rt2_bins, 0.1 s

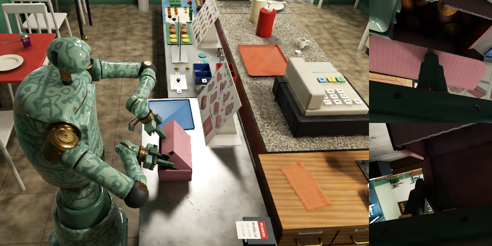R 455 -86 938, 93 -8 -35, 10 99 3, 18. L 427 26 994, 53 -3 -85, 5 100 -1, 0. Base. Camera 384 -1093 2045, 9 75 -66, 99 -10 3

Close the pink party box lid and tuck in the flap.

0 122 127 127 127 130 130 213 128 128 128 128 128 128 255 128 128 128
